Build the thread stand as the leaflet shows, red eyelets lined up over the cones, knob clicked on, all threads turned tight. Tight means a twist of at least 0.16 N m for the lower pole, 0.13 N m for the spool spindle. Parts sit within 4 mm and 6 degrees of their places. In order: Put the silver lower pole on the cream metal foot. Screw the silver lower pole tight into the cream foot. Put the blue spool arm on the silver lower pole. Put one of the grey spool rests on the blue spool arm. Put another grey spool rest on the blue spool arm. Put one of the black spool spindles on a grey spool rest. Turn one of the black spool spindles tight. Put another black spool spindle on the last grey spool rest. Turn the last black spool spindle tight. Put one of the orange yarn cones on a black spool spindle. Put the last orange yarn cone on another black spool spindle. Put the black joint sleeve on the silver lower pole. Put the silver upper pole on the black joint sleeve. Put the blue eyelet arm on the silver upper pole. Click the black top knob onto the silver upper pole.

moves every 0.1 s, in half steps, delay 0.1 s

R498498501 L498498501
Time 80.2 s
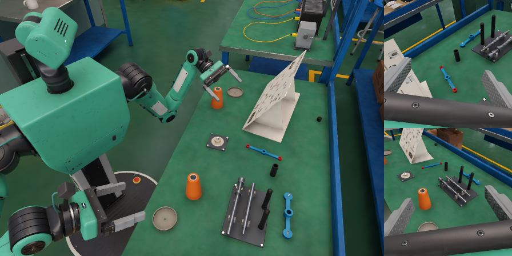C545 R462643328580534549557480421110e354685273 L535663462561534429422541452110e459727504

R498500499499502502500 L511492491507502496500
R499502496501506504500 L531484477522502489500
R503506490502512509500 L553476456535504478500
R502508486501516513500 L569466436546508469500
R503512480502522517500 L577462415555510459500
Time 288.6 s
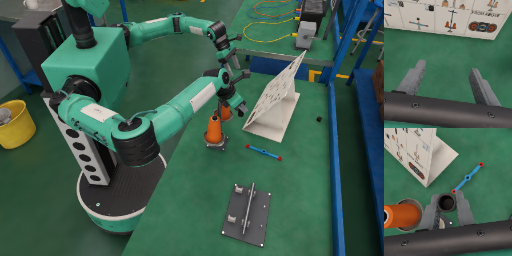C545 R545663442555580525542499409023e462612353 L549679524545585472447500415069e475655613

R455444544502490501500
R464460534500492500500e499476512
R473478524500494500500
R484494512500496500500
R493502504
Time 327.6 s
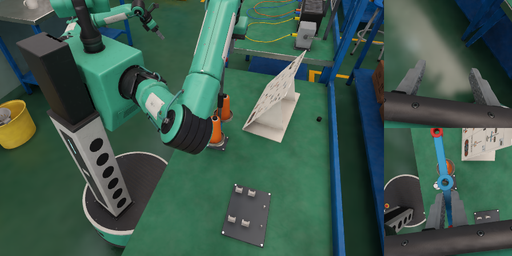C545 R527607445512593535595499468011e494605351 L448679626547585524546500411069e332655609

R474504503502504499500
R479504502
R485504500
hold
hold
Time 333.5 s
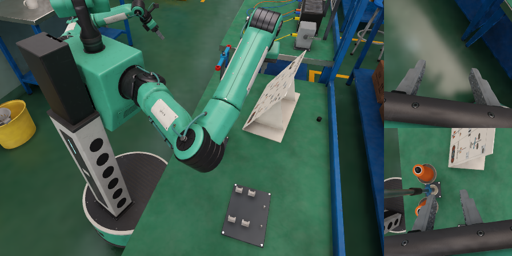C545 R556627439509589544598501478040e502623349 L448679626547585524546500411069e332655609

R568590502511494497500
R567592506514498495500
R564594507514500495500
R564594509516502494500
R562594509518504495500
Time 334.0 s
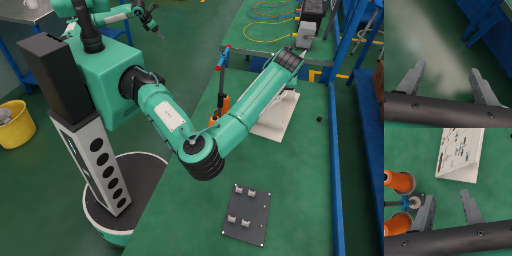C545 R575652440510584554598500482040e504628349 L448679626547585524546500411069e332655609

R562594509518506495500e519526507
R562594509518504495500e526530511
R562594509518504495500e529528514
R562594509518504495500e533526517
R562594509518506495500e536528520
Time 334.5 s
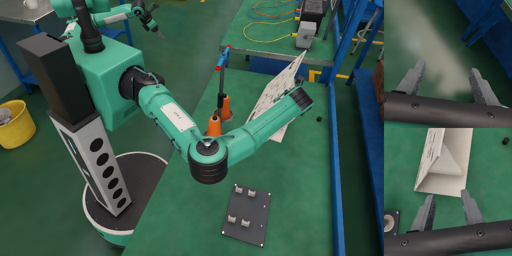C545 R593678442515573566598500478040e510635352 L448679626547585524546500411069e332655609

R562592509518506496500e543530526
R564594509518504496500e549532532
R564594509518504495500e552534539 Le502502501
R563592511518506495500e552530545
R562582515516508494500e556526553
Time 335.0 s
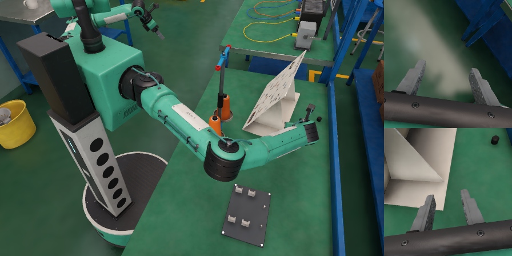C545 R610704444520561577597500475040e523644361 L448679626547585524546500411069e332655609

R565570522514512495500
R567546537512520495500
R567526551507526496500
R567504566505532497500
R567488574503536497500
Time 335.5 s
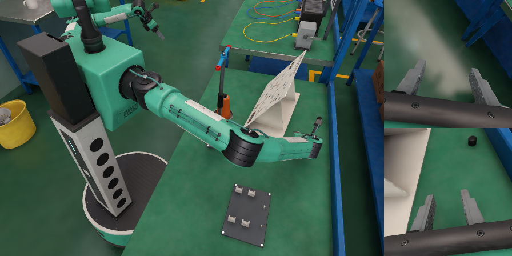C545 R629719454534552578592500460040e538645377 L448679626547585524546500411069e332655609

R566482578502538499500
R562484577502536499500e538498564
R552494566501530498500e535506561 Le502504501
R542500553501522498500e530508558
R528504535502512499500
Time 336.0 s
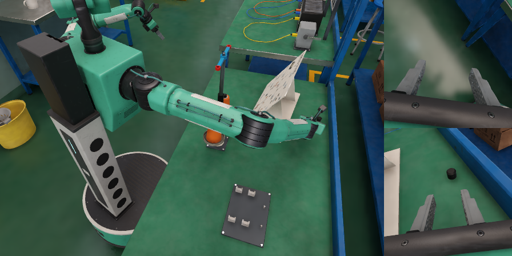C545 R645717473556550566576500435040e547644392 L448679626547585524546500411069e332655609

R515506521502506501500
R506504508500504500500
hold
hold
hold
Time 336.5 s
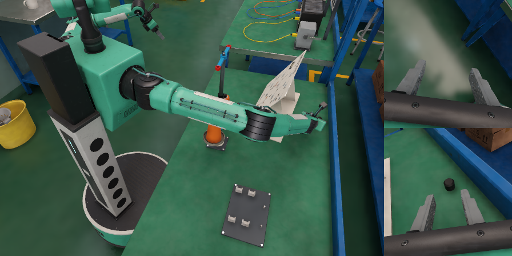C545 R649718477559550564573500432040e549646396 L448679626547585524546500411069e332655609

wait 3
R496494501
hold
R498496499
hold
hold
R503500505
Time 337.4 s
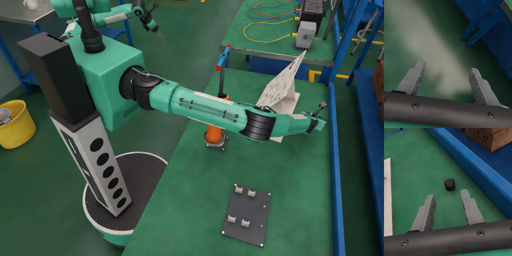C545 R649718477559550564573500432040e549645396 L448679626547585524546500411069e332655609

R509506511
R518512519
R524516525
R528520528
R528520528
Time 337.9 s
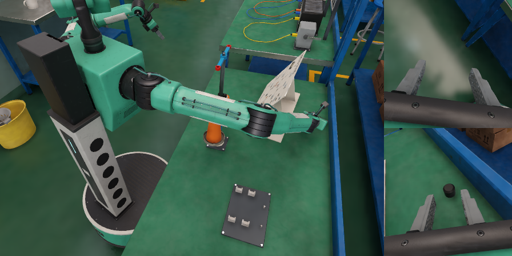C545 R655722482559550564573500432040e552650405 L448679626547585524546500411069e332655609

R522516525
R516512519
R509508511
R506502508
hold
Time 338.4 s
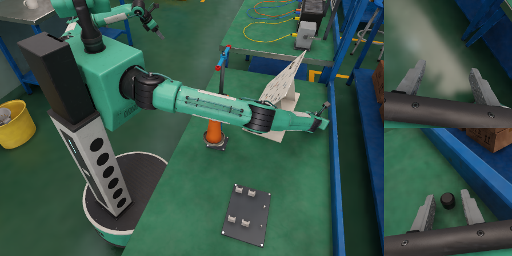C545 R659726487559550564573500432040e554654414 L448679626547585524546500411069e332655609

hold
hold
R498496499500500500460
hold
R498496499
hold
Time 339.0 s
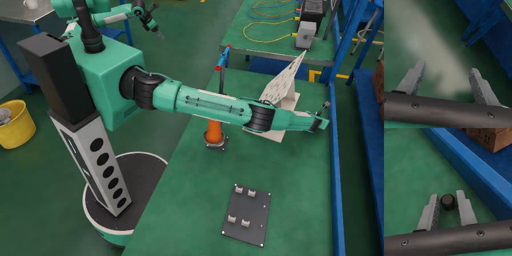C545 R660726487559550564573500432021e554654414 L448679626547585524546500411069e332655609

hold
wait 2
R497488495
R495478488498500499500
R486464475498496499500
R479450463500488500500
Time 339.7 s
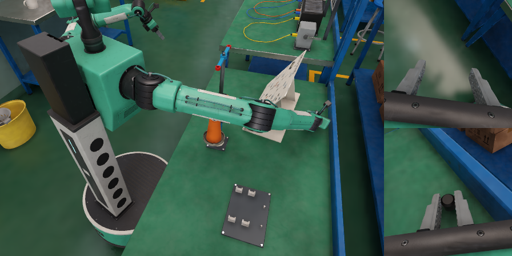C545 R658722484558550564574499433020e554651410 L448679626547585524546500411069e332655609

R467436445502480501500
R457430437500472500500
R447426428500466500500
R444426425499462502500
R440426422499462502500
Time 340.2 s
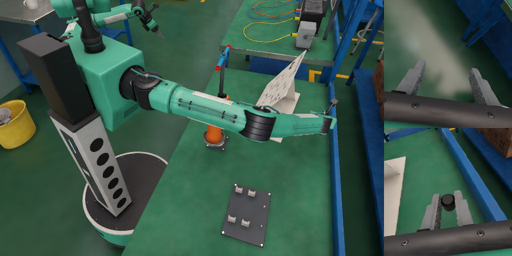C545 R647705467540550576589500454020e546643390 L448679626547585524546500411069e332655609

R440424424500462500500
R436420429500466500500
R433416440499470502500
R430414454499476502500
R425410463500482500500
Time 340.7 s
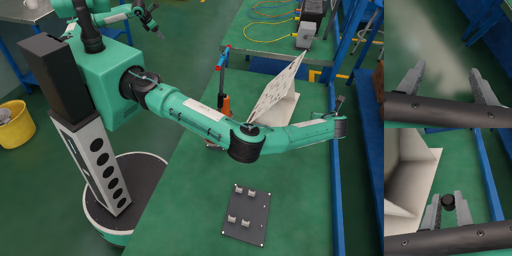C545 R630685450517551584598500480020e534645372 L448679626547585524546500411069e332655609

R423406471502486501500
R420406474502488501500
R419406478500488500500
R421406478500488500500e463514469
R421406478500488500500
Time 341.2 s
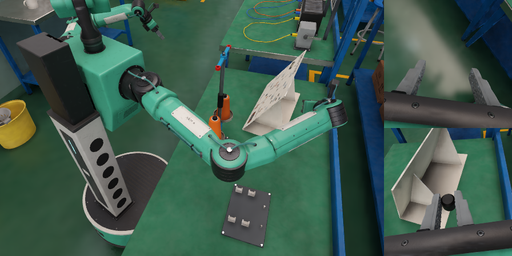C545 R609661443508551586600500491020e521649360 L448679626547585524546500411069e332655609

R420408480500490500500
R416412488500492500500
R414416497502494501500
R411422507e477510485
R408426517
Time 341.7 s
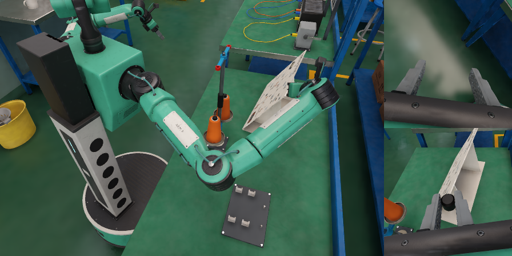C545 R588639441503550586600500496020e512651354 L448679626547585524546500411069e332655609

R407428522500502500500
R406432524
R406432524500502500500e493502496
R408432525500502500500
R408432525502502501500
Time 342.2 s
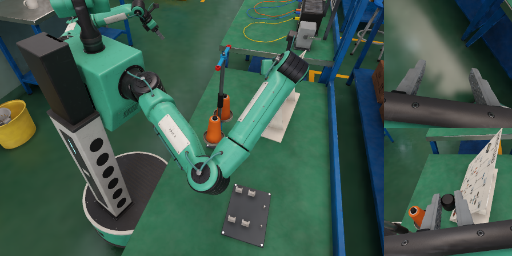C545 R563621448506551586600500494020e508652351 L448679626547585524546500411069e332655609

R408434525502502501500
R408436525500502500500
R409440523500502500500e525488515
R415452522e525490515
R424466521502500501500e520494512
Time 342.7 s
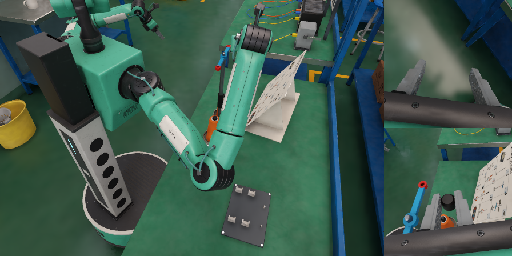C545 R540605454508551586600500491020e512649353 L448679626547585524546500411069e332655609

R438484516e512500508
R451496512e503498503
R467504508500500500500
R480504505
R489502501
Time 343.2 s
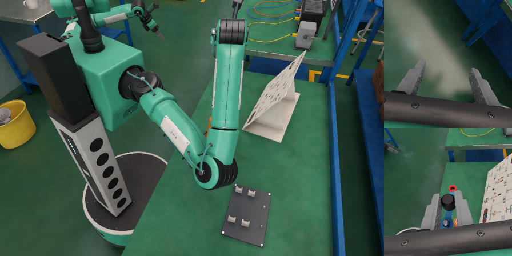C545 R528604458508550586600500491020e513649354 L448679626547585524546500411069e332655609

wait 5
R498500499
hold
hold
hold
R496500493
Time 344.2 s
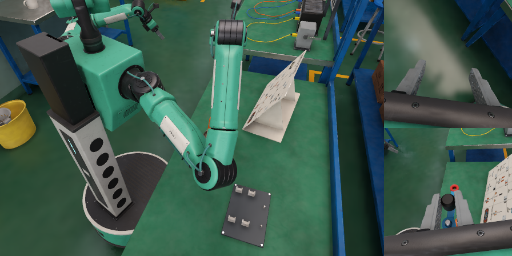C545 R528605458508550586600500491020e513649354 L448679626547585524546500411069e332655609

R493500488
R490502483
R487506478498500499500
R489508478
R490506483
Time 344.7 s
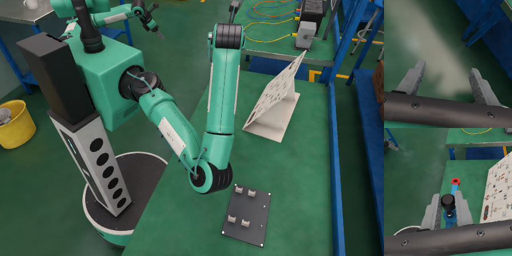C545 R526606453508551586600500491020e509651351 L448679626547585524546500411069e332655609

R494506490
R497504497
R496502499
hold
hold
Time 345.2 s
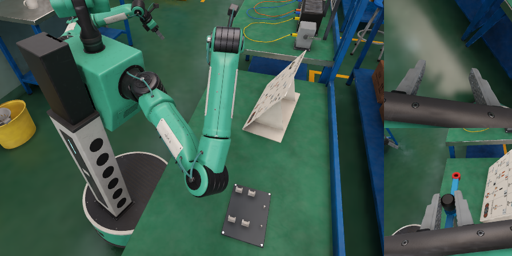C545 R525607452508551586600500491020e507652350 L448679626547585524546500411069e332655609

R499498498
hold
R498500499498500499500
R498502499
R498504499
R498506499
R498508499
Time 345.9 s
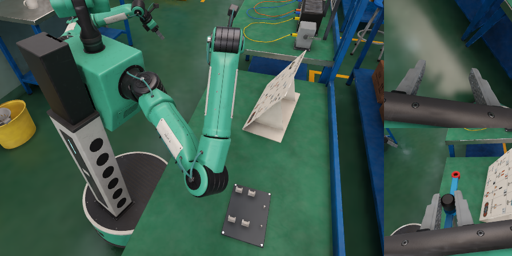C545 R526608452508552585600500491020e506652350 L448679626547585524546500411069e332655609

R499508498
R497508497
R496508499
R498508499
R498508499
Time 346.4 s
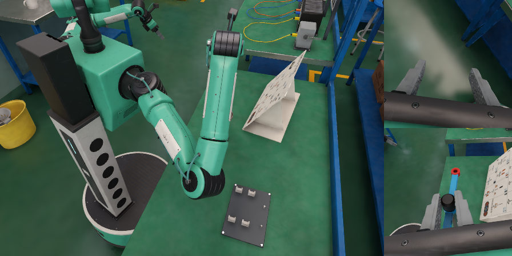C545 R526611452508552585600500491020e504654349 L448679626547585524546500411069e332655609

R499512498
R499516498498500501500
R500518500e500508500
R501500498498500499500e504496501
R502500501496500501500
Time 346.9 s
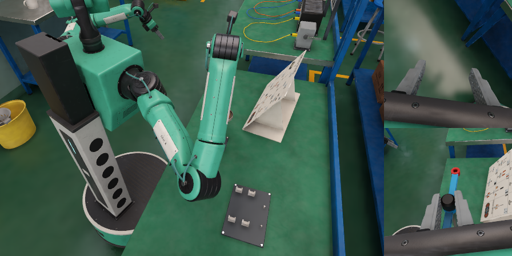C545 R525611452508550586600500491020e502655348 L447679626547585524546500411069e332655609

hold
hold
hold
hold
R498502499498500499524
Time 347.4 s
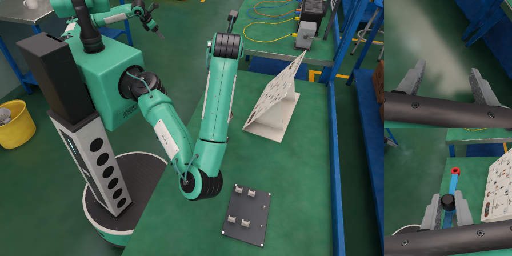C545 R526611452508551586600500491020e503654348 L447679626547585524546500411069e332655609

R498502499496500499500
hold
hold
hold
hold
R496490491502500501500
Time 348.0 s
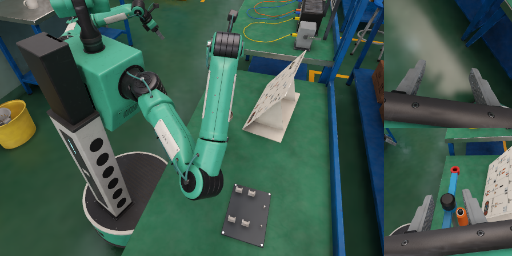C545 R526612452508552585600500491044e503653349 L448679626547585524546500411069e332655609

R496478484504500501500
R494466476
R494454469
R493438465
R490426462
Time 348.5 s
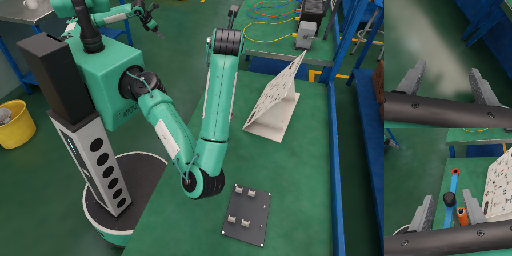C545 R525603447508551586600501491044e507651350 L448679626547585524546500411069e332655609

R486420459e552468529
R481422457e557468534
R479434457
R479448457
R482464466
